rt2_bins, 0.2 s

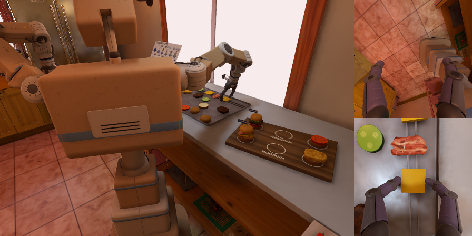R 467 -584 22, 31 15 -94, 43 -90 0, 52, tips 0 -34 146, 0 34 146. L 330 369 210, 0 0 -100, 0 -100 0, 126, tips 0 75 146, 0 -74 147. Base. Camera -713 -129 572, 87 -9 -49, -13 -99 -5

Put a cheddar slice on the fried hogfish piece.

0 128 128 140 128 128 128 180 128 128 128 128 128 128 128 128 128 128 128 128 0 128 128 128 128 128 128 128 128 128
